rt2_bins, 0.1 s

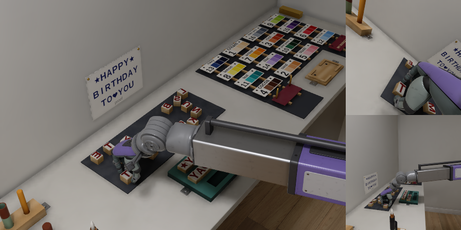R 770 311 829, 0 0 -100, 99 14 0, 18, tips 15 22 122, 15 73 123, 6 36 87, -9 32 79, -18 32 70. Base. Camera 38 776 1743, 58 -51 -64, -67 -74 -2

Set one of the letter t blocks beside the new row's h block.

0 128 128 128 128 128 128 206 128 130 128 128 127 128 128 128 128 128 128 128 128 128 128 128 128 128
